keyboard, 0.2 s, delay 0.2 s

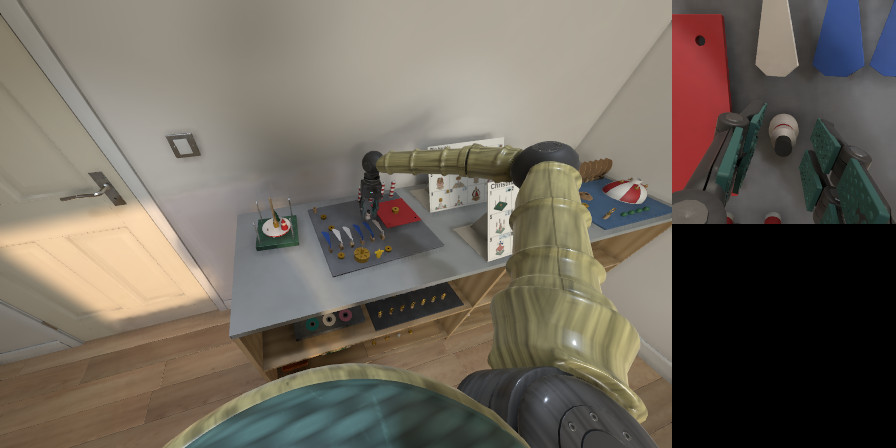R 144 631 776, 1 100 -1, -100 1 -3, 42. Base. Head -21 42. Camera 1488, 0 68 74, 100 0 0

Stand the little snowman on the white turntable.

-
